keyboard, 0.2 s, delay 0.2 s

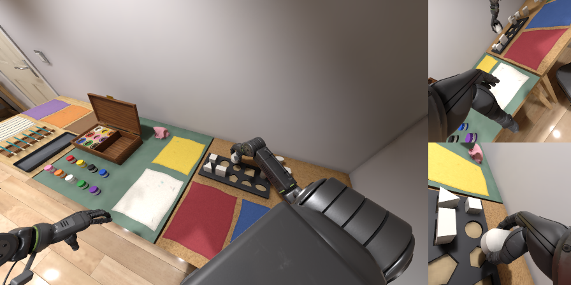R 119 617 478, 0 100 -1, -39 1 92, 46, tips 13 9 104, 20 67 105, 5 67 105, -8 34 48, -18 34 44. L -388 533 107, 0 100 0, -60 0 -80, 81, tips 13 10 103, 18 -89 104, 3 -90 105, -11 -90 102, -24 -88 86. Base. Camera 1495, 0 72 69, 100 0 0

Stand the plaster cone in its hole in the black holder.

R> a6 f13 w2 x15 little 0 1 -1
